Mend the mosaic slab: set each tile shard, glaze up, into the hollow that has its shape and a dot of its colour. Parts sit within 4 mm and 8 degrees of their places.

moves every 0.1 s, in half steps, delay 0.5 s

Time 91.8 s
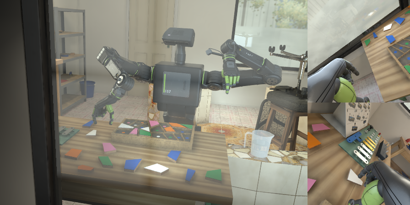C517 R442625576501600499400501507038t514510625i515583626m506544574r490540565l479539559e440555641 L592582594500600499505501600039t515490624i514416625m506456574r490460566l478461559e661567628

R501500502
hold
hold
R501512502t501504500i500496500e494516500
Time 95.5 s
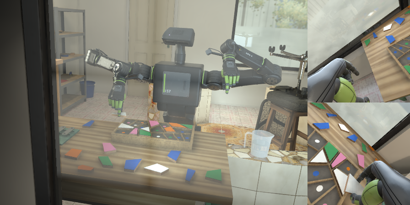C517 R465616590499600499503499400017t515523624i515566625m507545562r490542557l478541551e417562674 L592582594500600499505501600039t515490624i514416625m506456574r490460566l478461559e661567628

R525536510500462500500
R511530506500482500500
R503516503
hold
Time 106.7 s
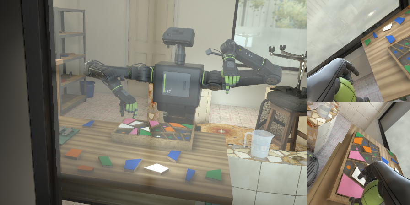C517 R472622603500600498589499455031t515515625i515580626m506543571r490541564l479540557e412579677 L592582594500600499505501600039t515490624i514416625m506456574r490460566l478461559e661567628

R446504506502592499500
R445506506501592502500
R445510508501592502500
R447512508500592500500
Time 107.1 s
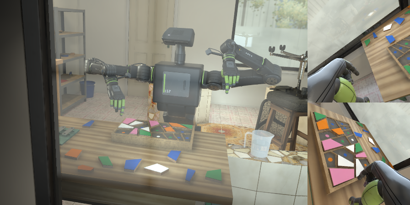C517 R459619605500600498539498408029t515516625i515577625m506543574r490541565l479540559e410578692 L592582594500600499505501600039t515490624i514416625m506456574r490460566l478461559e661567628

R447514508502592499500e504484455
R445518508503592501500e506484448
R445520508503590503500e507490446
R448526509503590501500e509496445
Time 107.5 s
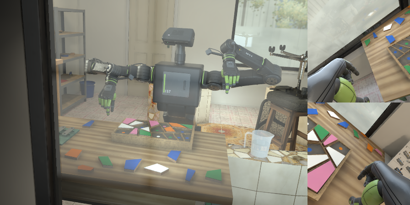C517 R449620606501600498481498402029t515516625i515577625m506543574r490540566l478539559e410579694 L592582594500600499505501600039t515490624i514416625m506456574r490460566l478461559e661567628

R450530509503588501500e508500450
R456530508503576501500e509504456
R464532507503560501500e507508467
R476530505500540500500e506508476
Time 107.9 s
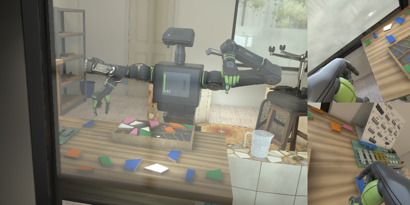C517 R438623608501600498424499435029t515516625i515577625m506543574r490540566l478539559e411577686 L592582594500600499505501600039t515490624i514416625m506456574r490460566l478461559e661567628

R488526502500524500500
R497514503
R499504503
hold
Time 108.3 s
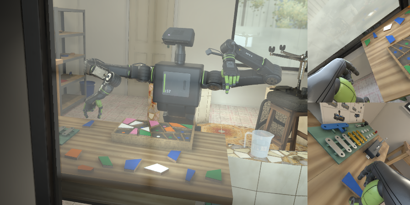C517 R425629610500600499400500501029t515516625i515577625m506543574r490540566l478539559e413577676 L592582594500600499505501600039t515490624i514416625m506456574r490460566l478461559e661567628

hold
R500510500500500500500t500505499i500495500
R500520500
R502516499t500505500
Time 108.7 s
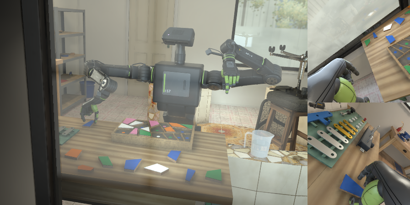C517 R422635610500600499402500522029t515516625i515577625m506543574r490540566l478539559e413578673 L592582594500600499505501600039t515490624i514416625m506456574r490460566l478461559e661567628

Rt500504500i500495500
R501498502
Rt500504500i500496500
Rt500504500i500495500
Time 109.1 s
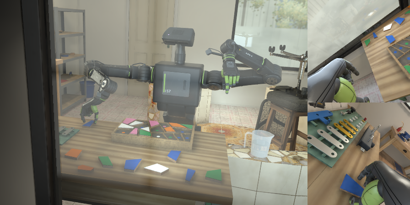C517 R421637610500600499402500522026t515518624i515575625m506543574r490540566l478539559e413578673 L592582594500600499505501600039t515490624i514416625m506456574r490460566l478461559e661567628

hold
Rt500499500i500499500
Rt501504499i501496499
Rt501509498i501492498m500500497r500500498l501501498
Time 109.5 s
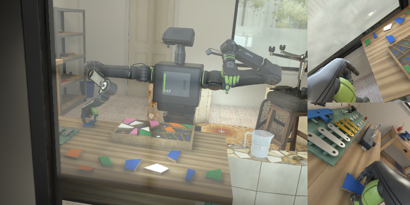C517 R422638610500600499402500522020t515522624i515571625m506543574r490540566l478539559e413579672 L592582594500600499505501600039t515490624i514416625m506456574r490460566l478461559e661567628

R501496502t501512497i501489497r500500497
R506482498500496500500m500500497l501501497
R515466494500490500500t500511498m500500497r500500497
R543452483500470500500i502489498m500500497r500500497l500500498
R569444473500448500500m500500497l500500498
R591446463500430500500m500500497r500500497l500500498e510470481
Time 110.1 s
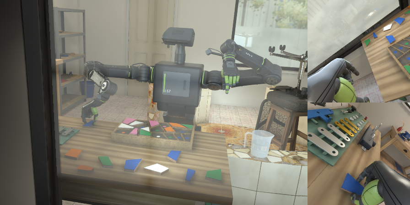C517 R422638610500600499402500522015t515525624i515568625m506543573r490540565l479539558e413579673 L592582594500600499505501600039t515490624i514416625m506456574r490460566l478461559e661567628

R604454458500420500500e514468475
R609462455499416498500i501489497m500500497r500501497l500501498e515474473
R609468455499416498500e516482470
R609474454499416498500e514484471
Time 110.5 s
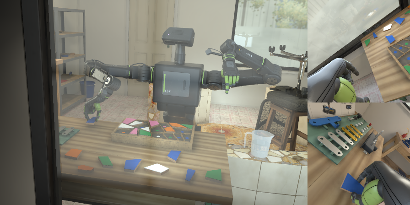C517 R428631608500600499400500506014t515526624i515567625m506543569r490540561l479540556e414577672 L592582594500600499505501600039t515490624i514416625m506456574r490460566l478461559e661567628

R609480454499414498500t501511497m500501498r500501498l500501498e519488467
R609482455499414498500e519490467
R609484455499416498500
R609486455499416498500m500501499r499502499
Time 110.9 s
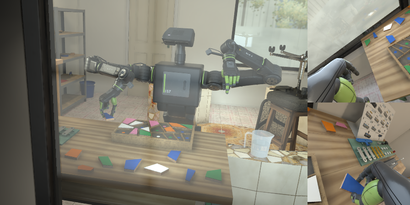C517 R450622599500600499414500449014t515526624i515567625m506543566r490540559l479541553e417571666 L592581594500600499505501600039t515490624i514416625m506456574r490460566l478461559e661567628

R610490453499414498500
R609492454499414496500e531506452
R609494454499414496500
R609496454499416498500
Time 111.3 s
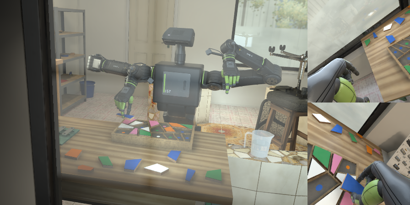C517 R474617589499600500461499408015t515525624i515567625m506544563r490541556l478542551e421568659 L592582594500600499505501600039t515490624i514416625m506456574r490460566l478461559e661567628

R609500454499416498500
R609504454499414496500
R609508455499416496500
R606514457499418498500
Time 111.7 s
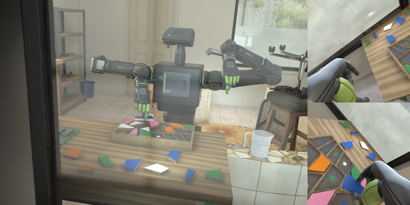C517 R498615579500600499523500403015t515525624i515567625m506545563r490543556l478542551e427569649 L592582594500600499505501600039t515490624i514416625m506456574r490460566l478461559e661567628

R600518459499422498500
R582526468497434499500e612530452
R560530477497450499500e595524469
R534528487497470499500
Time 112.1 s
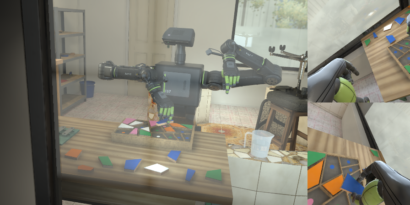C517 R521616569500600499576500435015t515525624i515567625m506545563r490543556l478542551e441574633 L592582594500600499505501600039t515490624i514416625m506456574r490460566l478461559e661567628

R516524496497486499500
R502512499
hold
R499498503500500500500
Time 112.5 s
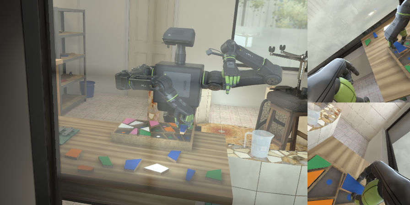C517 R542621561500600499598500482015t515525624i515567625m506545563r490543556l478542551e465582620 L593582594500600499505501600039t515490624i514416625m506456574r490460566l478461559e661567628

hold
hold
hold
Rt502511498
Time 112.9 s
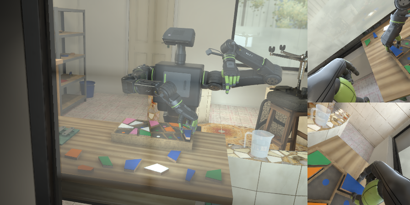C517 R545626560501600498600499492015t515525624i515567625m506545563r490543556l478542551e474586617 L592582594500600499505501600039t515490624i514416625m506456574r490460566l478461559e661567628

R497496503
R497496503
hold
hold
R499504503500496500500t501509498i501491498
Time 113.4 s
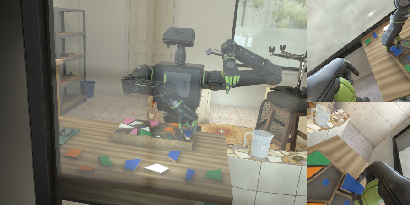C517 R545626560501600499600499493015t515525624i515567625m506545563r490543556l478542551e474586617 L592582594500600499505501600039t515490624i514416625m506456574r490460566l478461559e661567628

R501512502498494501500t501507499i501494499
R501512502t500505499i500496499m500500501r500500501
R498508501500498500500t500504499i501497499m500499502r500499502l501499502
Rt500503499m500499504r500499503
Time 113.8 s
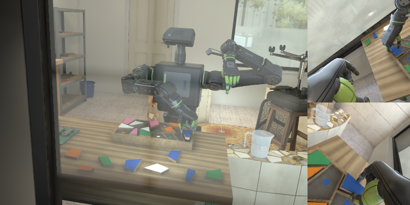C517 R545625560501600499600499492015t516525624i515567625m506545563r490543556l478542551e474586617 L592582594500600499505501600039t515490624i514416625m506456574r490460566l478461559e661567628

Ri501497499m500499504r500499503l501499503
Rt500502500i500498500m500500504r500499503l500499503
Rm500500503r500499503
Rt500502500m500500503r500499503l500499502
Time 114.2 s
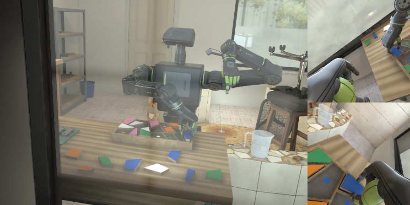C517 R545628560500600498600499495016t516525624i515568625m506545563r490543556l478542551e475587617 L592582594500600499505501600039t515490624i514416625m506456574r490460566l478461559e661567628

Rl501500502
Rt500501500i500499500m500500501r500500501l500500501
R499496503t500500499i500499500m500500499r500500498l500500499
R499488503t500498500i500502500
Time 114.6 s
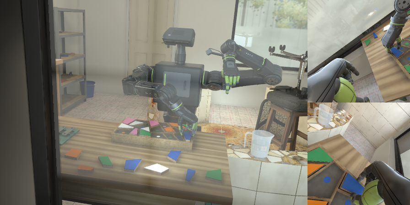C517 R545628560501600498600499496016t516524624i515568625m506544568r490541560l478540555e475588617 L592582594500600499505501600039t515490624i514416625m506456574r490460566l478461559e661567628

R497472503t500496500i500504500l500500499
R485450510500506500500i500505500m500500501r500500502l500500501
R464428523500518500500m500500502r500500503e446456515
R439414536500528500500m500500504r500501503l501499503
R422410547500536500500m500500504r500500502
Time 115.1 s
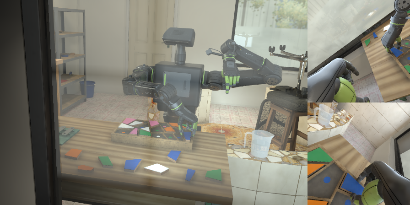C517 R545628560501600498600499496017t516524624i515568626m507544569r490541561l478540556e475588617 L592582594500600499505501600039t515490624i514416625m506456574r490460566l478461559e661567628

R414410550499540498500r500500502l501500502
R414414550500540500500l500500502
R416418550500540500500r500500502l500500501e421446563
R418420549502540499500m500500501
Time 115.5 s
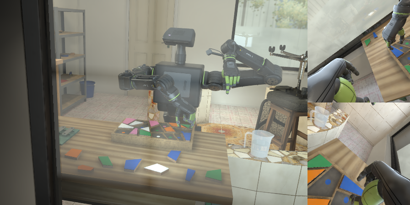C517 R540616563500600498599500487023t516520625i515573626m507544570r490540563l478540556e469582618 L593582594500600499505501600039t515490624i514416625m506456574r490460566l478461559e661567628

R426430546502536499500
R438442539503530501500
R451456530501522502500
R467470519500516500500
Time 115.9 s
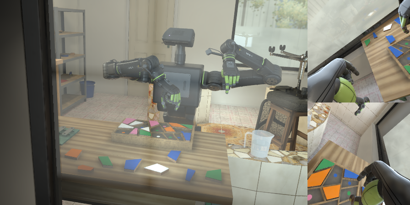C517 R522598573500600497591499459023t516520625i515573626m507544573r490541565l478539559e448572629 L592582594500600499505501600039t515490624i514416625m506456574r490460566l478461559e661567628

R481484512
hold
R497498503501500502500
hold
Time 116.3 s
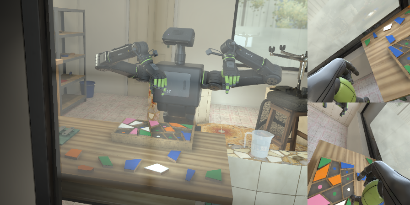C517 R508585581500600498580498439023t516520625i515573626m507543574r490541566l478539559e435563642 L592582594500600499505501600039t515490624i514416625m506456574r490460566l478461559e661567628

hold
hold
hold
R501498502
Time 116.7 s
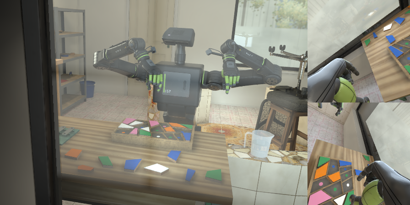C517 R504581583500600498575498434023t516520625i515573626m507543574r490541566l478539559e432561646 L592582594500600499505501600039t515490624i514416625m506456574r490460566l478461559e661567628

hold
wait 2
B501496500
B502485502
B504469504
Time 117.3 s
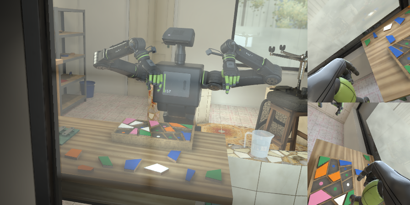C517 R504581583500600498575499434023t516520625i515573626m507543574r490541566l478539559e432561646 L592582594500600499505501600039t515490624i514416625m506456574r490460566l478461559e661567628

R487500505 B507455506
B508447506
L490496502499500498500 B508445507
B508449507
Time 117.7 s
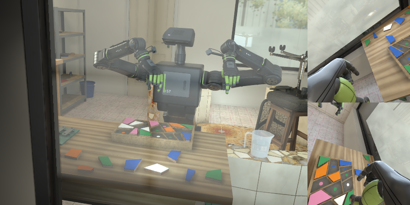C517 R504581583499600498575499434023t516520625i515573626m507543574r490541566l478539559e432561646 L592582594500600499505501600039t515490624i514416625m506456574r490460566l478461559e661567628

B507458506
B504471503
B502487501
B505493501
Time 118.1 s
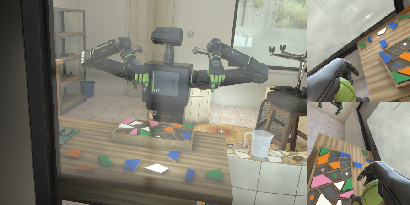C517 R487581585500600498576499435023t516520625i515573626m507543574r490541566l478539559e415561647 L576581597500600499503501600039t515490624i514416625m506456574r490460566l478461559e644566631

B512488502
B522477503
B531467504
B538459505
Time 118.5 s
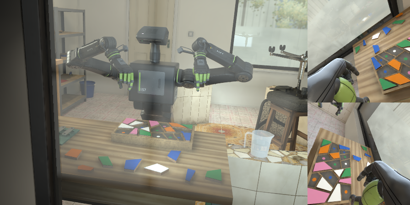C517 R469582586500600498577499436023t516520625i515573626m507543574r490541566l478539559e398561646 L557581599501600499501501600039t515490624i514416625m506456574r490460566l478461559e627567635

B541455506
B542455506
B539458506
B534464505
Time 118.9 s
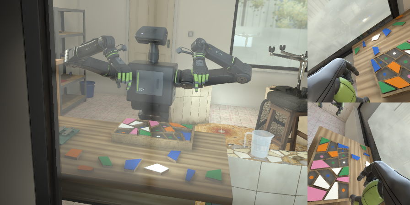C517 R465581582499600498577499437023t516520625i515573626m507543574r490541566l478539559e391561642 L553582596499600499501501600039t515490624i514416625m506456574r490460566l478461559e621567632

B526472503
B517482502
L507498506 B507492501
hold
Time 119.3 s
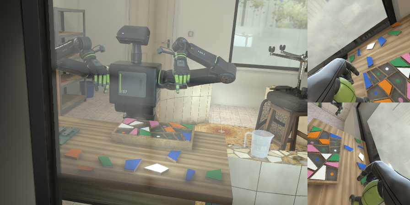C517 R442582567500600498578499438023t516520625i515573626m507543574r490541566l478539559e370561628 L529581583501600499499501600039t515490624i514416625m506456574r490460566l478461559e600567622

hold
hold
hold
hold
